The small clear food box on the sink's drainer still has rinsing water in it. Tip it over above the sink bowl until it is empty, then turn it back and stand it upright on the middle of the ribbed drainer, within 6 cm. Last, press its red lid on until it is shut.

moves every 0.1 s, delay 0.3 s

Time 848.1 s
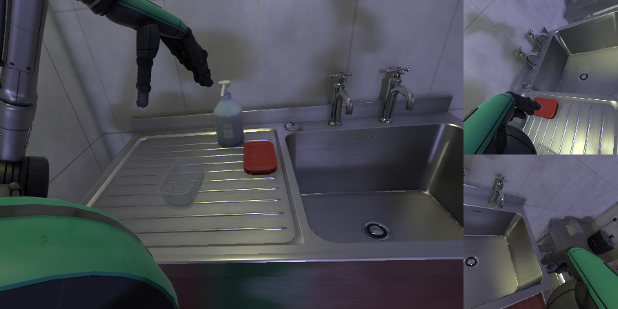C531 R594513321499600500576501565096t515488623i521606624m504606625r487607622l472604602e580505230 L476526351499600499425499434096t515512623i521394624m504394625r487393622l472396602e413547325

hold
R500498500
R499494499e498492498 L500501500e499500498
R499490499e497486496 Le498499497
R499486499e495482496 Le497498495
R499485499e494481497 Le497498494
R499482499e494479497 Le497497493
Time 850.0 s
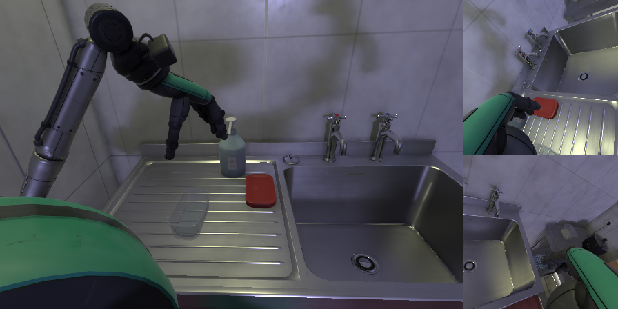C528 R601516327499600500576501565096t515488623i521606624m504606625r487607622l472604602e579503233 L483549356499600499424499434096t515512623i521394624m504394625r487393622l472396602e416565322

hold
R500499500 Li500499500
Lt500505498i500494497m500497498r500499500
Lt499512494i500487493m500490494r500494497l500497498
Lt499518489i500481488m500486491r500490494l500493495
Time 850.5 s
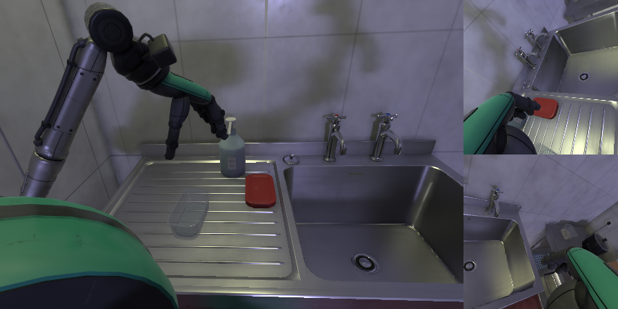C528 R601516326499600500576501565096t515488623i521606624m504606625r487607622l472604602e579503233 L483549356499600499424499434096t515512623i521394624m504394625r487393622l472396602e416565322

Lt501519485i500481486m500480486r500481487l498485488
Lt499512490i500487488m500486489r500486489l498484486
Lt500506494m500491493
Lt500502498m500497497r500494494
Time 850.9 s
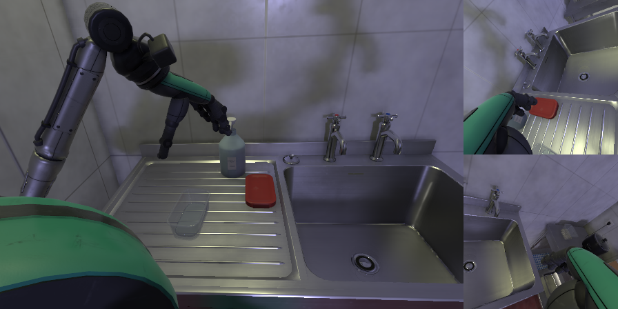C528 R601516327499600500576501565096t515488623i521606624m504606625r487607622l472604602e579503233 L483549356499600499424499434096t514527615i521380617m504382618r487385617l472392600e416565322

Li500499499l499496495
L500501500500501500500t500497503i500505504m500504504r500504504l502504505
L498504502500503500500t500491508i500511509m500510509r500511509l502505505
L496507505500506500500t500488509i500512509m500512509r500511509l501505505e496504494
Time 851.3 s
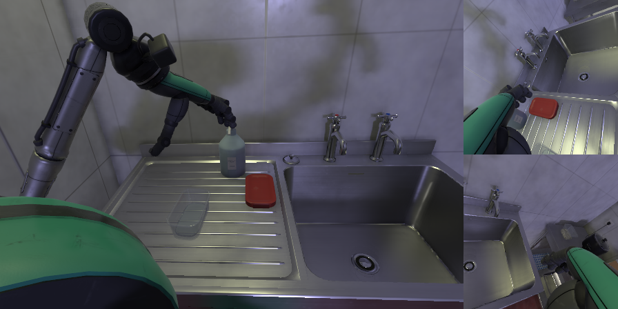C528 R601516327499600500576501565096t515488623i521606624m504606625r487607622l472604602e579503233 L483549356499600499424499434096t515536607i521371608m504370608r487371606l470378587e416565322

L494511509500509500500t500494505i500502501m500501500r500504503l500501501e493505491
L492516511500512500500t500503498i500499500m500500499l500501501
L490519514500515500500t500502498i500502501m500503502r500501501
L489521515501517500500t500499500i500504503m500504504
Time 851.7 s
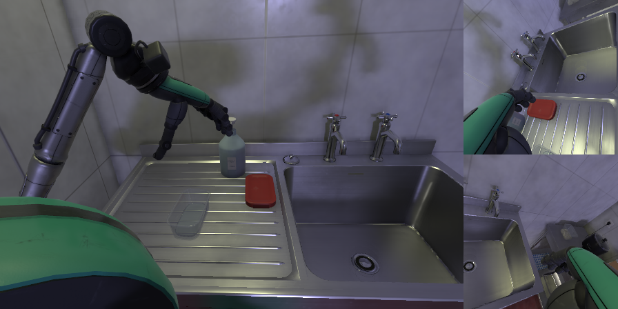C528 R601516327499600500576501565096t515488623i521606624m504606625r487607622l472604602e579503233 L482551358499600499420499440096t515527615i521381616m504380617r487381614l472385594e416566321

L489523516501517500500t500496502m500503503
L489523516500517500500t500496503m500501501
L488522516500517500500t500491504i500505502m500504501
L488522516500517500500t500501500i500501500m500501500
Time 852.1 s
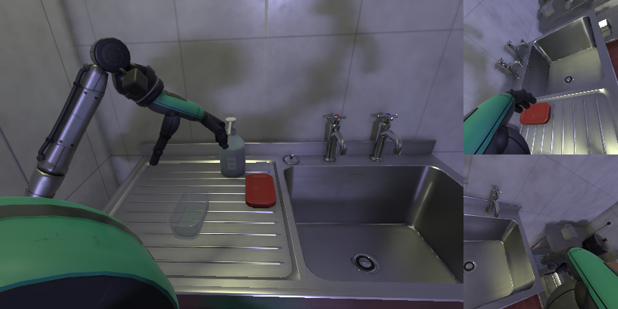C528 R601515327499600500576501565096t515488623i521606624m504606625r487607622l472604602e579503233 L477560364499600500409499459096t515527614i521382617m504381618r487382615l472386595e415571317

L489522516501517500500t500501500i500499500m500499500
L489522516501518500500t500502499m500498500
L488523516501518500500
L488526516500516500500
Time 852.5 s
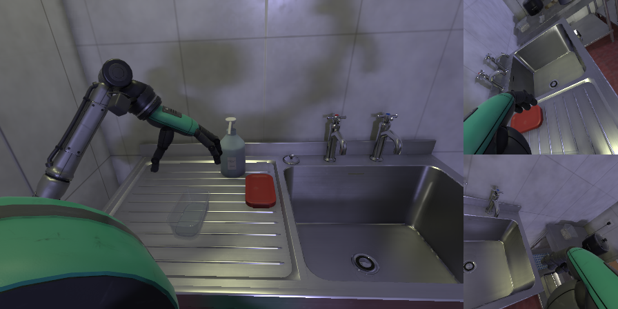C528 R601515327499600500576501565096t515488623i521606624m504606625r487607622l472604602e579503233 L472570371499600499401499484096t515523617i521385618m504384619r487382615l472386595e415573316

L489532516500513500500
L490535514501510500500
L492535511501506500500e499502498
L494531508500503500500
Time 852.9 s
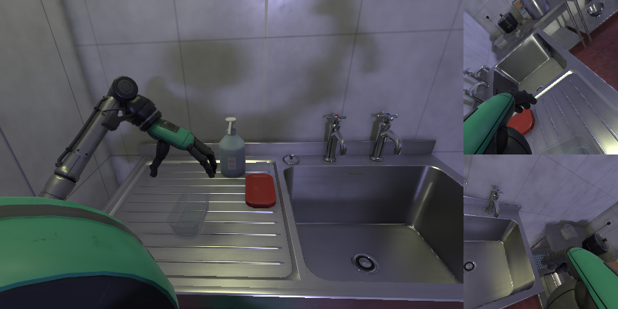C528 R601515327499600500576501565096t515488623i521606624m504606625r487607622l472604602e579503233 L467581378500600499400500510096t515523617i521383618m504382619r487382615l472386595e416572318

L496522505
L498513503
L500506501
hold
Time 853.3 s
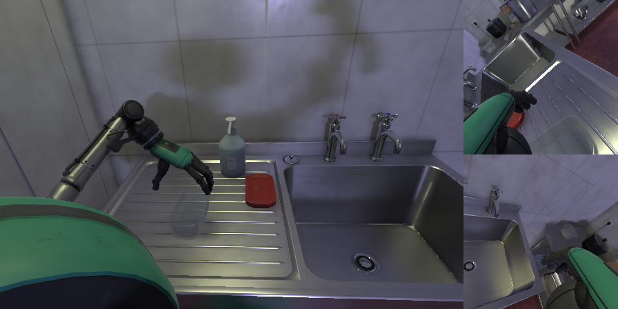C528 R601515327499600500576501565096t515488623i521606624m504606625r487607622l472604602e579503233 L464595382500600499402500518096t515523617i521383618m504382619r487382615l472386595e416573317

hold
hold
hold
L500505503
L501512506
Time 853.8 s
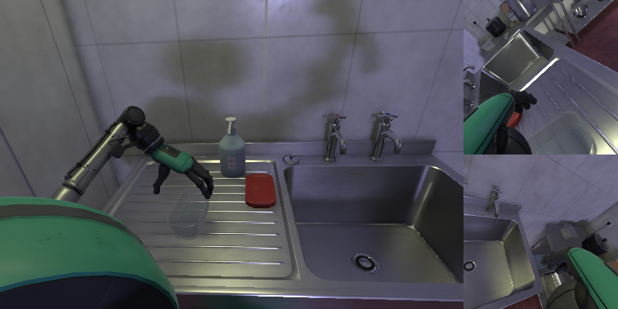C528 R601515327499600500576501565096t515488623i521606624m504606625r487607622l472604602e579503233 L464598383500600500402500518096t515523617i521383618m504382619r487382615l472386595e416574317

L502518507501499500500
L501523506
L501525503
L501523501
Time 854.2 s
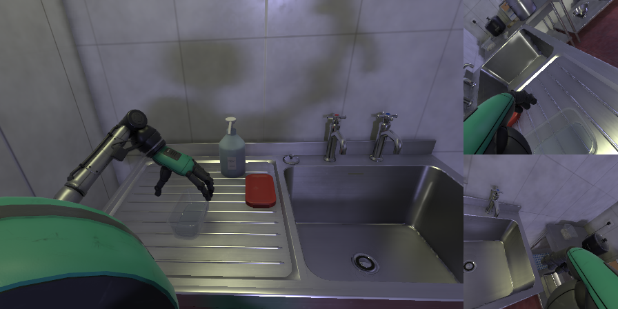C528 R601515327499600500576501565096t515488623i521606624m504606625r487607622l472604602e579503233 L464600384500600499402500518096t515523617i521383618m504382619r487382615l472386595e417574317

L500519500
L500514499
L500507499
L500502500
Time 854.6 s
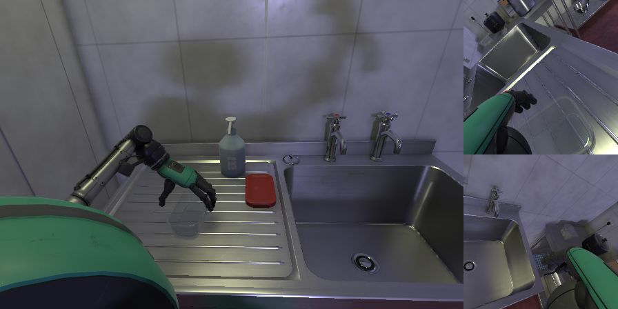C528 R601515327499600500576501565096t515488623i521606624m504606625r487607622l472604602e579503233 L465612386500600500401500517096t515523617i521383618m504382619r487382615l472386595e418576316

hold
hold
hold
hold
Li500501500
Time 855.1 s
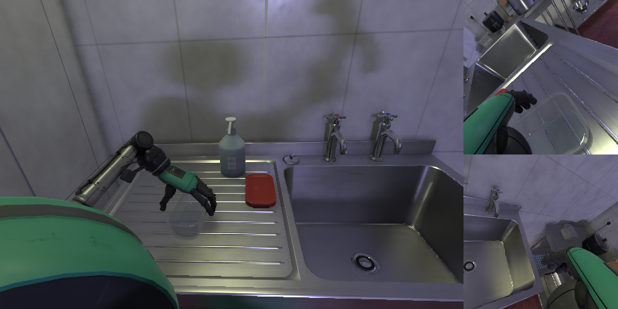C528 R601515327499600500576501565096t515488623i521606624m504606625r487607622l472604602e579503233 L465615386500600500401500517096t515523617i521383618m504382619r487382615l472386595e418577316

Lt500498502i500503502m500502501r500501500
Lt500494504i500507504m500506503r500504502l500502501
Lt501491505i500509505m500509505r500507505l500505504
Lt501490505i500508505m500509505r500507505l499507506
Lt500493503r500507504l499506504
Lt500497501i500504502r500505502
Li500502501
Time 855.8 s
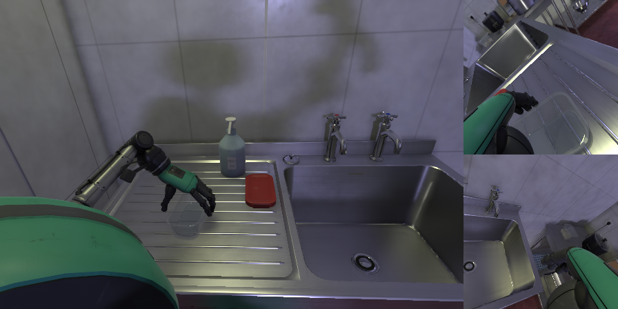C528 R601515327499600500576501565096t515488623i521606624m504606625r487607622l472604602e579503233 L465615386500600500401500517096t515518620i521390621m504388622r487386617l473389598e418577316

Lt500501500i500502501l500501501
hold
hold
hold
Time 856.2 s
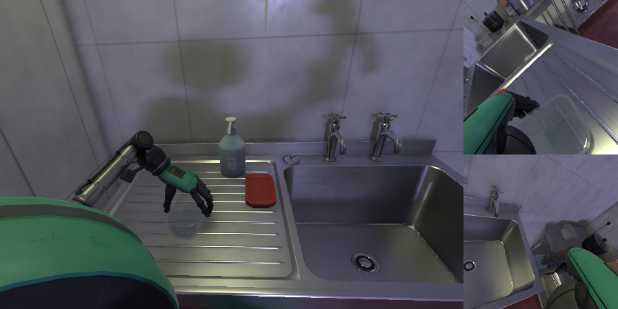C528 R601515327499600500576501565096t515488623i521606624m504606625r487607622l472604602e579503233 L465615386500600500401500517096t515511623i521394624m504393625r488393621l472395602e418577316

Lt500490501m500506500r500506500l500503502
Lt500488501m500512500r500512500l500508504
Lt500491501m500513500r500513500l500509504
Lt500498500m500500501r500503500l500502501
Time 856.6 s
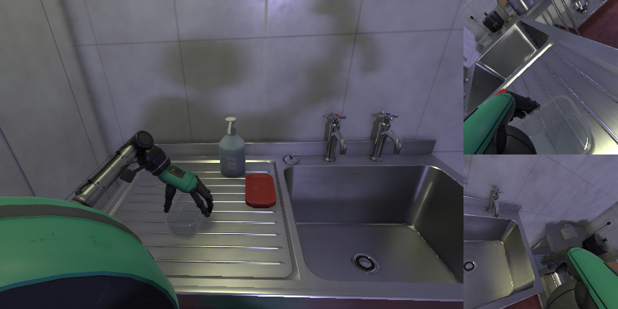C528 R601515327499600500576501565096t515488623i521606624m504606625r487607622l472604602e579503233 L465615386500600500401500517096t515512623i521394624m504393625r488393621l472396602e418577316

Lt499487502i500508502m500498500r500498500l500496498
Lt499473502i500514504m500501501l501499500
Lt500465500i499518504m500507500r500503501l500499499
Lt501469500r500507501l500499500
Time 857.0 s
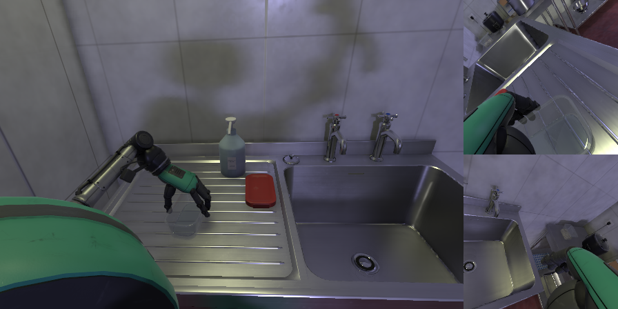C528 R601515327499600500576501565096t515488623i521606624m504606625r487607622l472604602e579503233 L465615386500600500401500517090t516505624i521395624m504405625r487404621l472402606e418577316

Lt502467498i499523504m500507499r500508501
Lm500506500r500506501l500497499
Li500520504m500505500
Lm500503500l500501500
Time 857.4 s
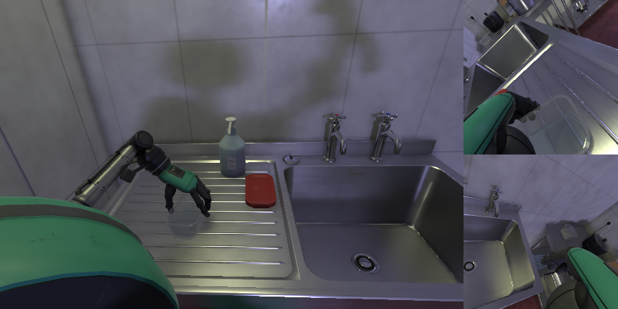C528 R601515327499600500576501565096t515488623i521606624m504606625r487607622l472604602e579503233 L465614386500600500401500517086t515501625i521395624m504405626r487401621l472400604e418577316

hold
L500496500l500502501
L501489500r501504500l500503502
L505480499i499520504
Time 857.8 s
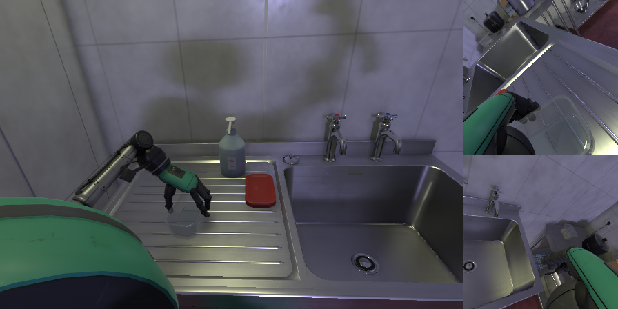C528 R601515327499600500576501565096t515488623i521606624m504606625r487607622l472604602e579503233 L465614386501600500401500517086t515502624i521396625m504407626r487403622l472399604e418577316

L511472498500499501500
L520470496500497501500r500504500l499500500e499491506
L531475493500495500500e500494505
L540484491500493500500
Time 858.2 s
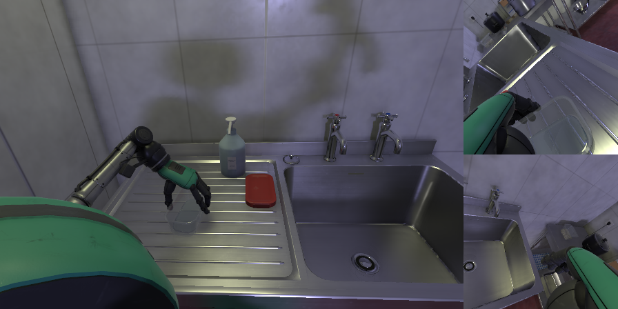C528 R601515327499600500576501565096t515488623i521606624m504606625r487607622l472604602e579503233 L466610386500600500401500517086t515502624i521396625m504407626r488403622l473402606e418576316

L546491490500492500500t501464499i499519504r500505501l500499500
L549494489500491500500
L550495489500491499500
L550496489500491499500r501504500l500502501
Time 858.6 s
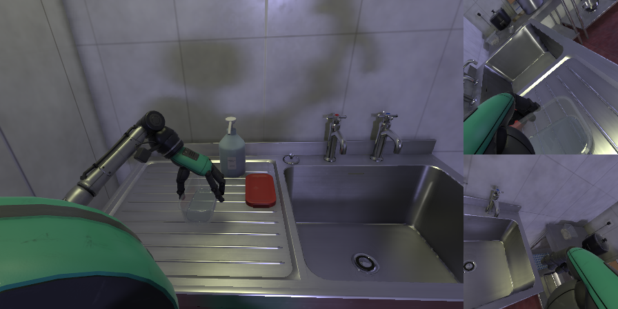C528 R601515327499600500576501565096t515488623i521606624m504606625r487607622l472604602e579503233 L478600383499600500400499510086t515502624i521396625m504407626r487404621l472402606e418574319

L550496489500491499500
L549496489499491498500
L549497490497490498500
L550499490496490497500
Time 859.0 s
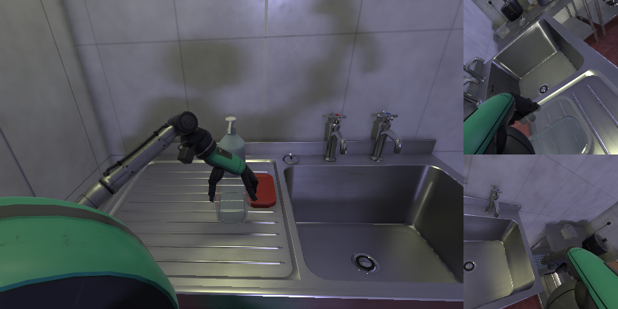C528 R601515327499600500576501565096t515488623i521606624m504606625r487607622l472604602e579503233 L499598378498600499400498497086t515502624i521397625m504407626r487404622l472402606e422573322

L550500490495490497500
L550502490494491496500
L550502491493491496500
L550503491492490496500
